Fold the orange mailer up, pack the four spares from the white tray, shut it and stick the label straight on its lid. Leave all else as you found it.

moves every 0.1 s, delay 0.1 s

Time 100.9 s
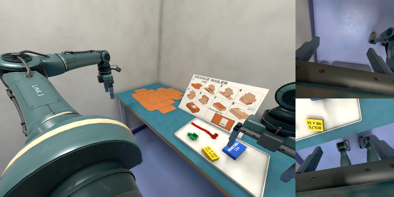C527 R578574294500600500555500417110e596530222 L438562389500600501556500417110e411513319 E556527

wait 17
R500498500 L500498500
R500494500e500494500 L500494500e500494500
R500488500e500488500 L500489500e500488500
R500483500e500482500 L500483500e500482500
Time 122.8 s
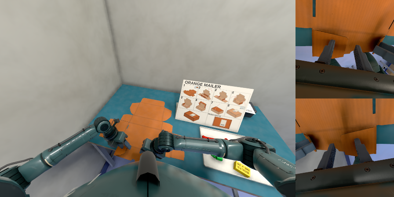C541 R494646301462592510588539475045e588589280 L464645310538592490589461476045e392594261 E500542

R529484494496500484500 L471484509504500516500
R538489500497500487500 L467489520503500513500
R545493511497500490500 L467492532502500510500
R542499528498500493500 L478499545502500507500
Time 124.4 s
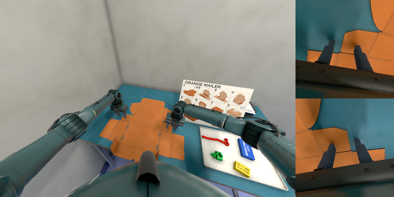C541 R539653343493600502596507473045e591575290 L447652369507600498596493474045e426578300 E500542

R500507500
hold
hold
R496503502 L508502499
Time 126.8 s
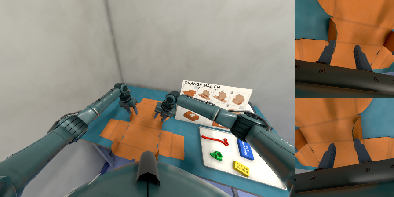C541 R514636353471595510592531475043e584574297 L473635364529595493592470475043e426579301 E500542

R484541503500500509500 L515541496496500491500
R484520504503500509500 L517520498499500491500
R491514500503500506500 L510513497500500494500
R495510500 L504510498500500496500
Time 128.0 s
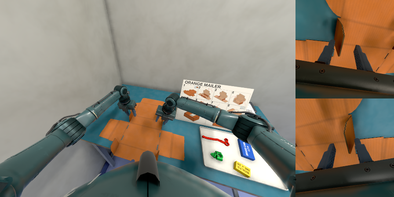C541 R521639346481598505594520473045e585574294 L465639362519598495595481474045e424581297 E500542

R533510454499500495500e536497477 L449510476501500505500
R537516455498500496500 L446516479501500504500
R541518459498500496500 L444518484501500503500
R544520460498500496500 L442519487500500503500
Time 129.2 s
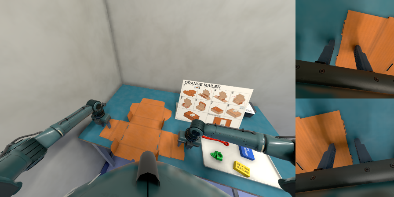C541 R552655313494600502596507473045e611572272 L422654350506600499596494474045e396585280 E500542

R494503501 L506503498
R489501502 L511501496
R485501503 L514501495
R486501503 L513501496
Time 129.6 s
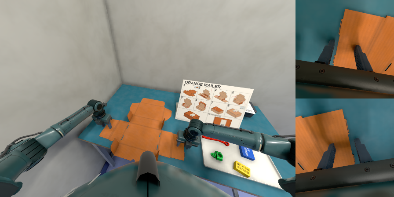C541 R550655313495600501596505473045e610573272 L424654348506600499596494474045e396585279 E500542

L508501498
R494500501500500501500 L506500499
R494497501499500497500e493499510 L506498499501501504500
R494494502498500492500 L506494499502501509500
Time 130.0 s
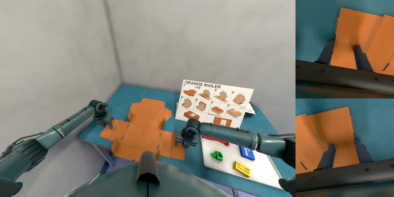C541 R548655314496600501596504473046e609574274 L426654348505600499597495474046e397586279 E500542

R493489502498499491500 L507489499502500509500
R492484502499499494500 L509485498502500505500
R488478503501500504500 L512480497499500496500
R485476504503500513500 L515477496496501487500
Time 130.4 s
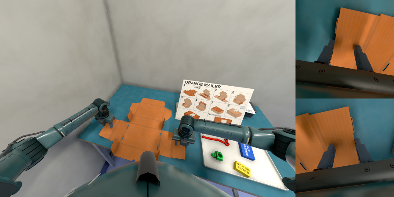C541 R547650314508600498596491473046e605573279 L427649347492600502596508474046e397585280 E500542

R483478505505500519500 L517479496495501482500e493493499
R481481505506499520500 L519483496495501480500
R478483506506500520500 L522485495495500480500
R475485507505500519500 L525487494495500481500
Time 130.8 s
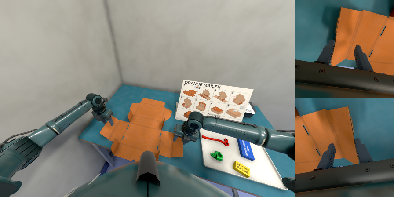C541 R542641316486599504595514473046e611570275 L431640346515599496596485475046e394582280 E500542

R472484507504500516500 L528486493495501485500
R471482508502499511500 L530483493497501490500
R469478508501500504500 L531479492499500496500
R469475509500500497500 L532475492501500502500
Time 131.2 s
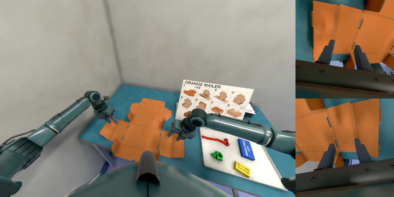C541 R532633318469595508591532474045e612569273 L442633343531595492591468475045e394583279 E500542

R465475509498500493500 L535474491502500507500
R461478511498500493500e461497540 L539478490502500508500
R457487512e460501533 L543488489501500503500
R456497512500500501500e464505524 L544497488499500498500
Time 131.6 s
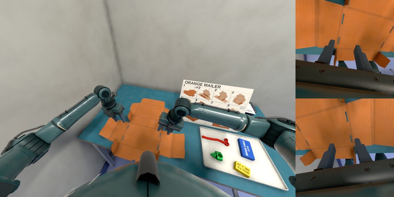C541 R517624323477597507593524474045e600570287 L457623339523597494594477475045e398583283 E500542

R470501507e477506512 L529501492
R493501502 L508501498500500500500
R522499495500500496500 L479499506502500504500
R544498488498500492500 L456498511502500508500
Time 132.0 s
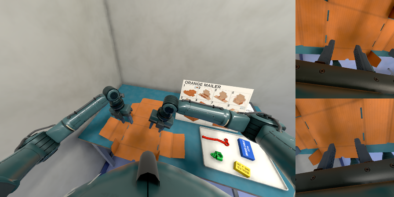C541 R508624325476597506593525474045e590571293 L466623337524597494594475475045e404585285 E500542

R554498485497500490500 L445498515502500510500
R552499486498500490500 L447499514502500510500
R533500491 L467500508
R513500497499500498500 L487500503501500502500
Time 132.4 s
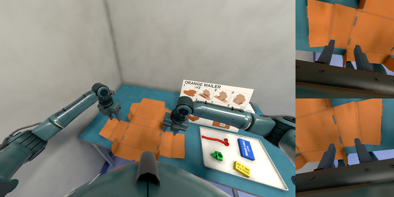C541 R529623319489599504596511473045e601567287 L445623342511599497596489474045e396580284 E500542

hold
hold
hold
hold
R519493495500500499500 L481493505500500501500
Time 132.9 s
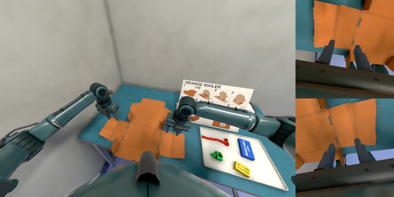C541 R530623319489599503596511473045e603566285 L444623343511599497596489474045e395579284 E500542

R539489490500500498500 L462489510500500502500
R551498487500500497500e535481469 L452498512501500503500
R549515487499499498500 L454517511
R533536492 L468539508
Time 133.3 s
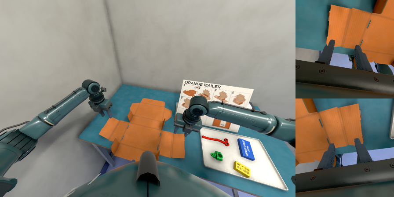C541 R543621315492600503596509473045e612562277 L432620346508600498596492474045e391576283 E500542

R515552496499500499500 L486553504500500501500
R504560498 L497558501
R500557499 L500555500
R499542500 L500541499
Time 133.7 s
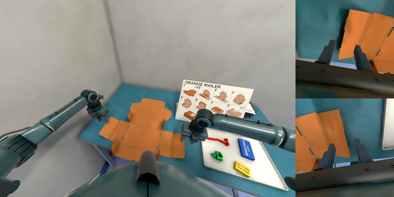C541 R552640313493600501596507473045e615565271 L423639348507600498596493474045e392580280 E500542

R499526500 L501526500
R500517500 L501517501
R500516500 L501516500
R500511500 L500510499
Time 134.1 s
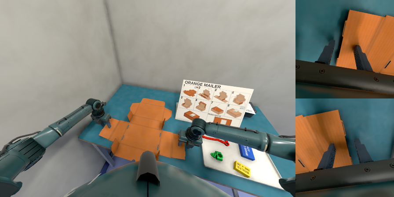C541 R552653313493600502596507473045e612571271 L423653348507600498596493474045e396585280 E500542

hold
hold
R495503502 L506503498e499499500
R490501504 L511501497
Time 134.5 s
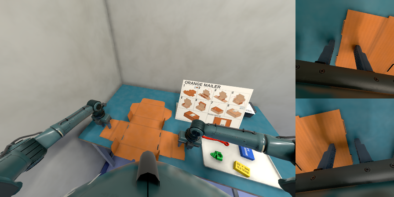C541 R552655313494600502596506473045e611572272 L423654349506600499596494474045e396585280 E500542

R486501505 L514501496
R487501504 L513501497
R490501503
R495500501500500501500 L506500499500500500500
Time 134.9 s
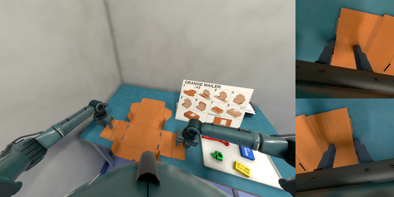C541 R549655314495600502596506473045e609574274 L426654348506600498596494474045e396585280 E500542

R495497501499500497500e493499510 L506498499501500504500
R494493502498500492500 L507494499502500508500
R493488502498500491500 L507489498503500509500
R492484502499500494500 L509485498502500506500
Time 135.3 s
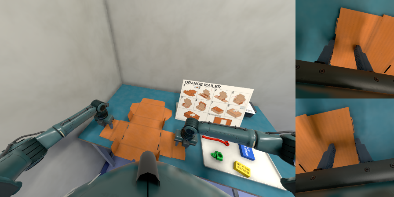C541 R548654314502600499596498473046e607573277 L426653347498600500597502475046e397585280 E500542

R489479503501499504500 L512481497499501496500
R486476504503499513500 L515478496496501487500
R484478504505500518500 L517479496495501482500
R483482504505500520500 L518483495494500480500
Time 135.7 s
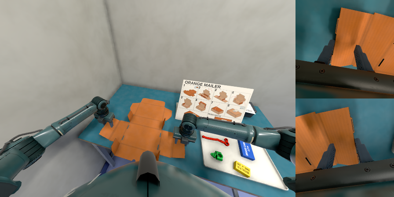C541 R546646315501600499596499473046e607571278 L429645347499600501597501475046e395583280 E500542

R480484505505500520500 L521485495494500480500
R477485506505500519500 L522485494495500482500
R475482506504500515500 L523482494497500486500
R474479506503500510500 L524478494498500491500
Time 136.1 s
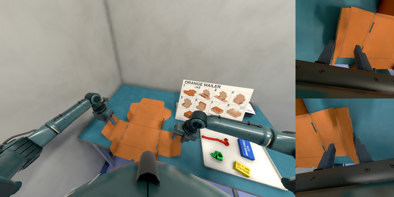C541 R540639316479598506594522474045e613569272 L435639345522597494594478475045e394583279 E500542

R470476507501499503500 L528475493499500497500
R469475508499500497500e478499529 L531474492501500503500
R465475510498500493500 L536476491502500507500
R462478511498500492500 L539479491502500508500
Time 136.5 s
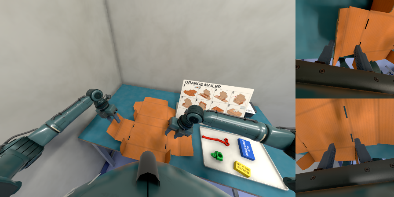C541 R527629320470595508592531475045e608569278 L448628342530595492592469476045e395583280 E500542

R456487511499500496500 L544488489501500504500
R456497511500500501500 L544497489500500499500
R471501507 L530501492
R493500502 L508500498
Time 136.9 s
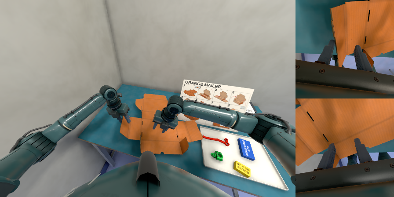C541 R510623324476597506593524474045e592571292 L465623337524597494594476475045e403585285 E500542

R522499495500500496500 L478499505501500504500e489491499
R544498489498500491500 L456498512502500508500
R555498486497500490500 L445498515503500510500
R553499486497500491500 L447499514502500509500
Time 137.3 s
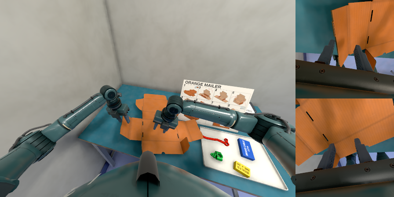C541 R516623323481598505595519474045e595569290 L459623339519598495595480475045e400582285 E500542

R534500491498500494500 L466500508501500506500
L487500503
hold
hold
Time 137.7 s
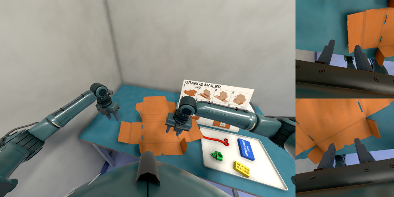C541 R531623319490599503596511474045e604566285 L444623342511599497596489475045e395579284 E500542

R500500500
hold
R513503497500495501500e512494492
R535507491501487502500e529488475
R550512486501482503500e538485462
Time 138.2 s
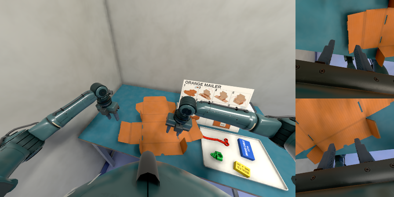C541 R532623318490599502596511476045e605565284 L444623342510599497596489475045e395579284 E500542

R551518484500481504500
R537527488500485503500
R516536494500491501500
R500541498
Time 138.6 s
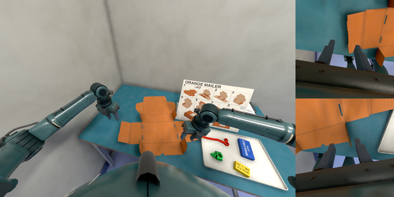C541 R551631313484599500599516500045e618561269 L444622343510599497596489475045e395579284 E500542

R494543499
R494533500500500500460
R497517499500500500460
R499504500501500500460
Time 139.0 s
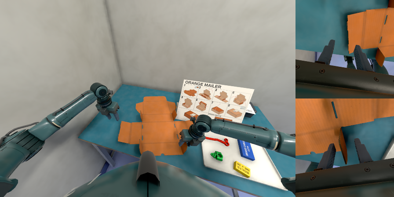C541 R550647312485599499599515503042e615568270 L444622342510599497596489475045e395579284 E500542

R500500500501500500467
hold
hold
hold
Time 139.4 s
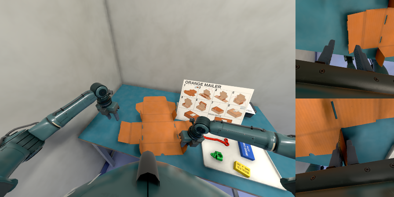C541 R550648312485599500599515503006e615568270 L444622342510599497596489475045e395579284 E500542

hold
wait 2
R492500497500503500500 L493503503
R483500492500505500500 L485505505
R472499487500507500500 L481507506500500499500
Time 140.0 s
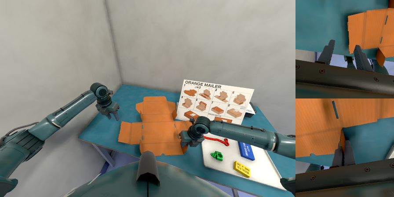C541 R549648312485599500599515502002e614568270 L444623343510599497596489475045e395579284 E500542

R466499484500507500500e487511510 L482507505500501499500
R462499483500508501500 L482507505
R461500483500508501500 L482506505500500499500
R461500483499508500500 L481507505500500499500
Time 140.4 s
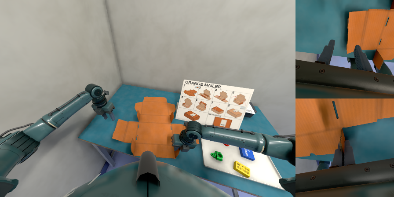C541 R536648306485599502598515492002e609573273 L436626345511599497596488474045e392578282 E500542

R461499484499507500500 L481507505
R461499484500508501500 L481507506500500499500
R463500485500508501500 L482507506
R468500487500506500500e476515509 L482507505
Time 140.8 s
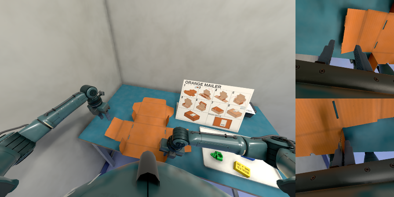C541 R520648299485599503597515479002e599582277 L428629347513599497596487474045e390578281 E500542

R476500490500504500500 L484506504500501500500
R487499495 L490503503
L496501502
R500500500
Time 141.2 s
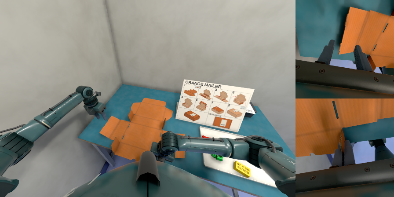C541 R510648295485599505595515472002e591587280 L422631349513599497595486473045e390577280 E500542

L500500500
R500500500500500500540
R500500500500500500540
R500500500500500500540
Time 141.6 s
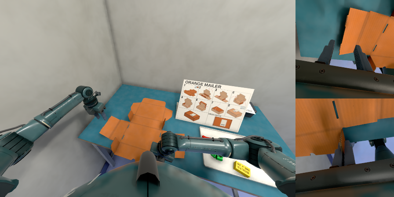C541 R509648295485599504595516472004e591587280 L422631349513599497595486473045e390577280 E500542

hold
hold
hold
hold
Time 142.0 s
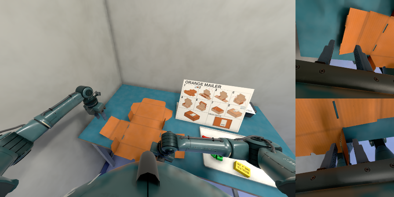C541 R509648295485599505595516472040e591587280 L422631349513599497595486473045e390577280 E500542

hold
R501497499
R504480499
R506463501
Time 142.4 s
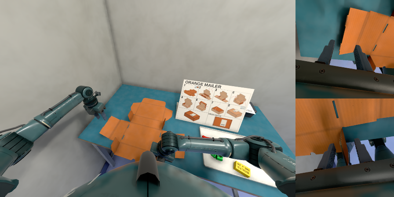C541 R510647295485599504595515472044e591587280 L422631349513599497595486473045e390577280 E500542

R502461515499501496500
R496472529497501492500
R489490544497500490500e466487531
R487509551497500490500
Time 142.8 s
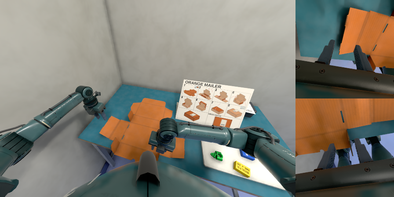C541 R510633303492600502595508471044e589582286 L422631349513599497595486473045e390577280 E500542

R490528550498500493500
R494539543 L501504500499500499500
R498539530 L507521501499500498500
R499533518 L512540502499501497500
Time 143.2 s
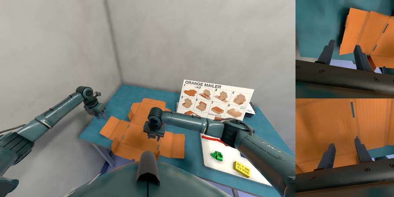C541 R506645322500600499596499471044e576581294 L422632350514599496595485473045e390577281 E500542

R500528508 L513546501
R500523502 L508538500500500499500
R500514499 L504522499
L501507500
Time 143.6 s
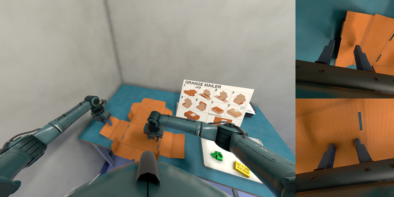C541 R506655326500600500596500471044e571585293 L426649350517598495595483473045e396583281 E500542

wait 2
L500500500
hold
L503500499
L509499498
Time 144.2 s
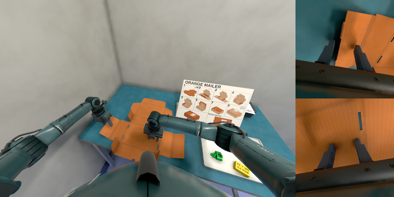C541 R506655326500600500596500471044e571585293 L426650350517599495595483473045e397584281 E500542

L513495497500500499500
L515489496499500497500
L516484496498500494500
L518483495498500493500
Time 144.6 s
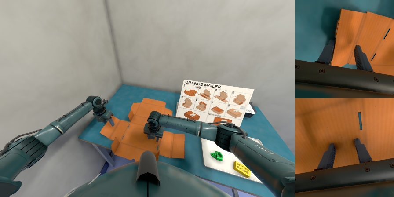C541 R506655326500600500596500471044e571585293 L431646348519598495594481473045e397584281 E500542

L517483496498500493500
L517482496498501494500
L517481496498500494500e497496502
L520479495498500494500
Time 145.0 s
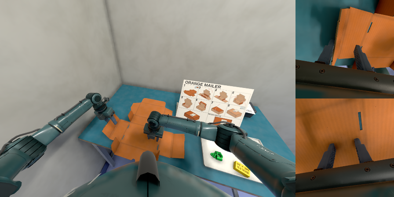C541 R506655326500600500596500471044e571585293 L438639346527596492592471473045e396584281 E500542

L522478494
L527476493500500501500
L531475492502500505500
L536476491503500508500
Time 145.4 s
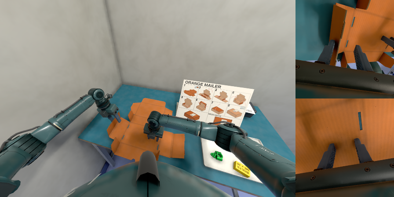C541 R506655326500600500596500471044e571585293 L448629344529595492592470474045e396582282 E500542

L542482489
L547493488500500500500
L539502489
L521503494499500498500
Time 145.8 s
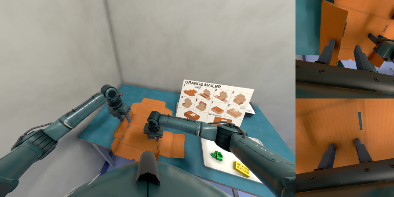C541 R506655326500600500596500471044e571585293 L466623339524597493593475473045e402583287 E500542

L493501503500500501500
L464498511502500506500
L445498516503500510500
L441499517503500510500
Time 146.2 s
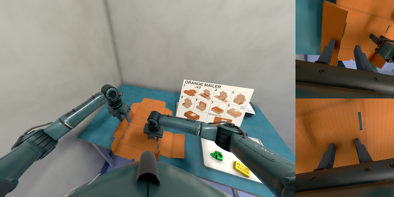C541 R506655326500600500596500471044e571585293 L459623340519598495594481473045e403583287 E500542

L455500513502500508500
L478500507
hold
hold
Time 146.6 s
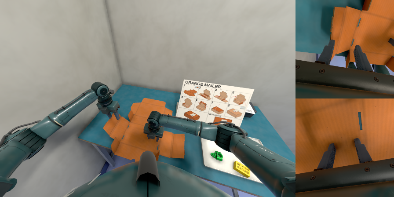C541 R506655326500600500596500471044e571585293 L444622345510599497596490472045e396579285 E500542

hold
hold
hold
L500501501
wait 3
R503491499e507494503 L498492500501512503540
R508477499 L497484500503525506540
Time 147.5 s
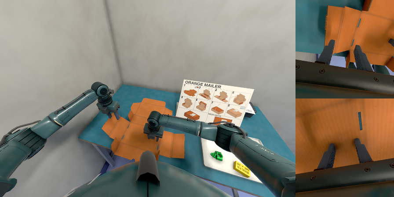C541 R506655326500600500596500471044e571585293 L444623345510599498596490473045e396579286 E500542

R518472497501500502500 L500483498503531507540
R526478493501500503500 L506489496503531505536
R532484491501500504500 L514498494502532503500
R533488491501500504500 L520506494501532501500
